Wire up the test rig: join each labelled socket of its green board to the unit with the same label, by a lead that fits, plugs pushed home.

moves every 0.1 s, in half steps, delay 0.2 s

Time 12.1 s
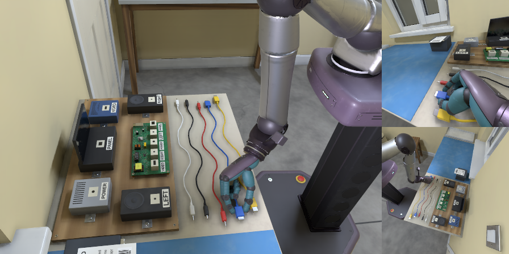C542 R536661352509571430401500487009t516529624i515562626m506544574r490540566l478539560e544541389

R499494502t501515495i503485494m500500497r500500497
R497484503501498503500t500511497i501490497l501500497
R491468507501496509500m500500497r500500497l501500497
R485450512505494517500t501510497i501491497m500500497r500500497
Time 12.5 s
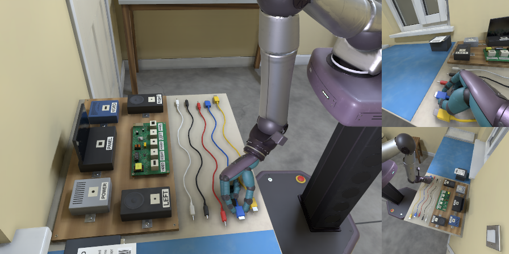C542 R536661352509571430401500486007t516530624i517560625m506544573r490540564l479540558e544541389

R477438517509488529500m500500497r500500497l500500498
R469430521515482543500m500500497r500500497l500500498
R463438527524476559500t501509498i501491497m500500497l500500498e538462477
R458450530531472576500m500500497r500501497l500501498e533486461
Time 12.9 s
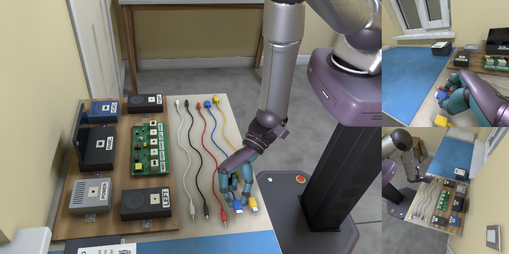C542 R534654354506573432402492483007t515530624i516560625m506544569r490540561l479540555e547534390

R455464533538470585500t501512497i501489496m500500497l500501498e527510448
R452474536543468589500t502514496i502487496m500500497l500501498e522526444
R449480537548470588500t502517495i503485495r499501499
R449482537550472583500t502519494i503483494m500501498l500501499
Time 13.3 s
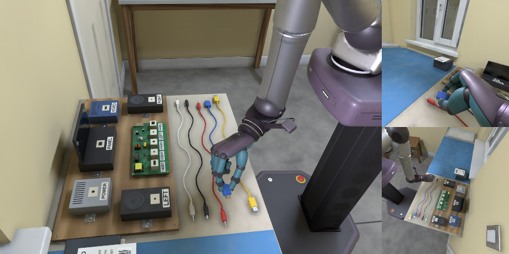C542 R526645359485582444415460465007t515530624i516560625m506544566r490541558l479540553e553530385

R449484537552474575500t502520493i503480492r500501499
R447484537553474567500t502521492i503479491r500501499
R445484538554474557500
R445484538555474549500r500501499
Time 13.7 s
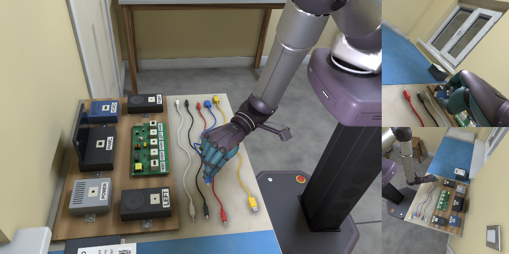C542 R516642366453580463449441438007t516531624i516560625m507545563r490542557l478541551e556535377

R444482540556474541500
R444482540557474532500e528498474
R442480539557472524500t502517494i503483493e530496474
R442480539555468517500t501510497i502489496
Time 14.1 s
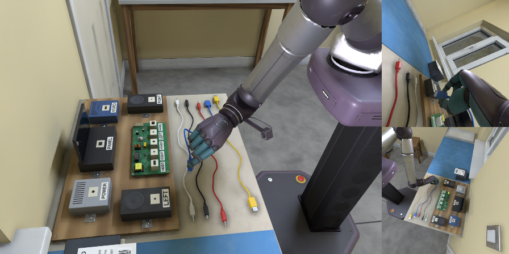C542 R506640372434572478477453415007t516531624i516560625m507545563r490543556l478542551e560536372

R441486537551468511500t501508498i501492497
R438494533544470507500
R440506526535474504500
R445516517523482502500
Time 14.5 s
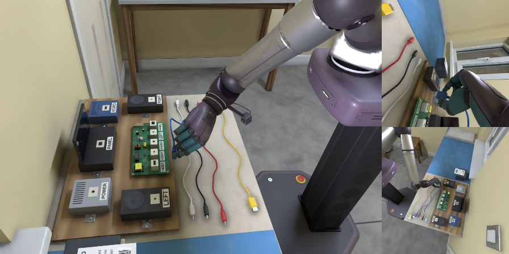C542 R496637379429569489498481402008t516530624i516560625m507545563r490543556l478542551e563536368

R458526511513488500500i501492498
R471530505
R484528503
R491518501
